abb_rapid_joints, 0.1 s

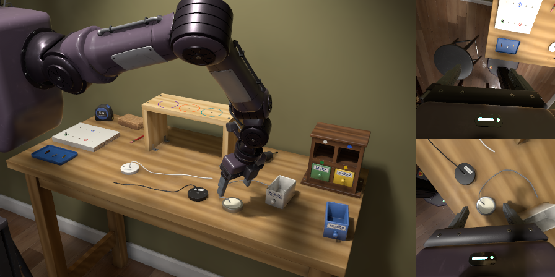R joints 19 111 -61 106 -33 24 42, 319 -492 70, 19 29 -94, 84 -55 0, 79. L joints 3 126 18 131 -78 40 141, 338 311 327, 0 0 -100, 0 -100 0, 110. Torso joints 762. Camera -530 -768 646, 83 35 -44, 39 -92 1
T_ROB_R: MoveAbsJ [19.0,110.9,-61.0,106.3,-32.6,24.0,42.3], vmax, fine, tool0;
T_ROB_R: g_MoveTo 79.2;
T_ROB_L: MoveAbsJ [2.9,126.4,18.4,131.0,-77.8,40.1,140.6], vmax, fine, tool0;
T_ROB_L: g_MoveTo 110.0;
Set_torso [761.8];

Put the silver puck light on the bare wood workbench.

T_ROB_R: MoveAbsJ [20.7,115.3,-59.4,108.8,-34.7,27.0,43.5], vmax, fine, tool0;
T_ROB_R: g_MoveTo 110.0;
T_ROB_L: MoveAbsJ [2.8,126.4,18.5,130.9,-77.8,40.2,140.6], vmax, fine, tool0;
